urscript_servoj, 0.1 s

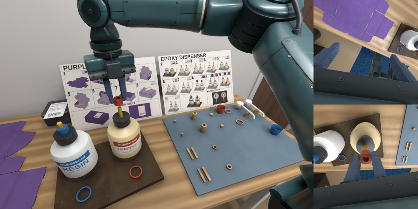R joints 118 15 -101 81 117 -92 56, 468 -30 263, -1 -1 -100, 13 -99 1, 24. L joints -19 131 35 70 125 -111 15, 412 442 423, 0 0 -100, 16 -99 0, 110. Torso joints 344. Base. Head -19 36. Camera 112 -28 487, 76 -26 -59, -32 -95 0
servoj([2.0543, 0.2598, -1.7669, 1.4134, 2.0471, -1.5976, 0.9810]) # right
rq_move(198) # right
servoj([-0.3332, 2.2926, 0.6136, 1.2160, 2.1804, -1.9313, 0.2662]) # left
rq_move(0) # left
set_torso([0.344])
set_base([0.000, 0.000, 0.0000])
set_head([-0.3279, 0.6367])

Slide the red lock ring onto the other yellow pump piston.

servoj([2.0523, 0.2677, -1.7653, 1.4228, 2.0448, -1.5881, 0.9830]) # right
rq_move(212) # right
set_head([-0.3256, 0.6361])
